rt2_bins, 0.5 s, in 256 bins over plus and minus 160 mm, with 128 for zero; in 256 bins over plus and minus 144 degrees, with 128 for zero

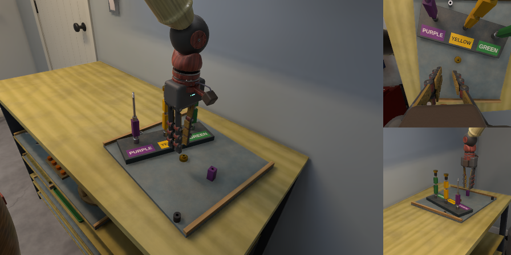R 543 -284 120, 0 2 -100, 97 -22 0, 29. Base. Camera 107 -547 496, 74 40 -54, 51 -85 8

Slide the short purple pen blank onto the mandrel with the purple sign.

0 146 63 110 128 128 135 200 128 128 128
